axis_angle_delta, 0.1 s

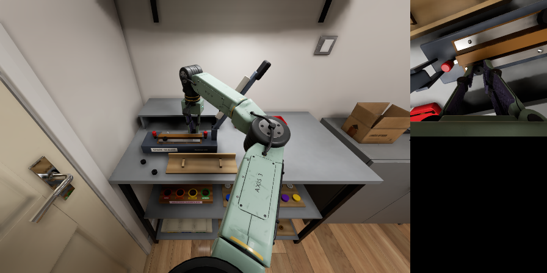R 830 58 92, 0 0 -100, 29 96 0, 19. Base. Head 0 38. Camera 242 1 509, 78 1 -62, 1 -100 0

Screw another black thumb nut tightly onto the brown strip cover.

position: 0.0 0.0 0.0; rotation: 0.00 0.00 -1.00 17.5; gripper: 0.0
base: 0.0 0.0 0.0
